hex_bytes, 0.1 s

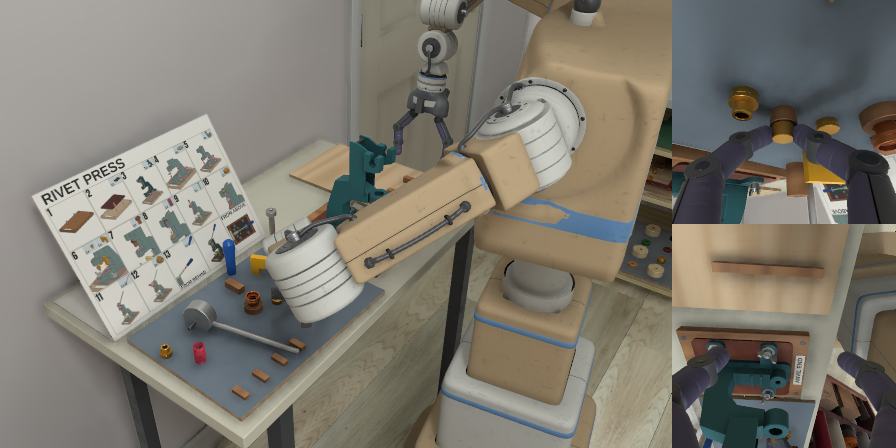R 180 686 1280, -10 98 -14, 81 0 -59, 89, tips 0 -53 146, 0 53 146. L -69 815 964, -9 82 57, -99 0 -15, 12, tips 0 14 146, 0 -15 146. Base. Camera 853, 0 56 83, 100 0 0

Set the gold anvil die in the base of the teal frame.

8008008008008008004998008008008008008007B17E77A5800800800FF2800800800800800800800800800
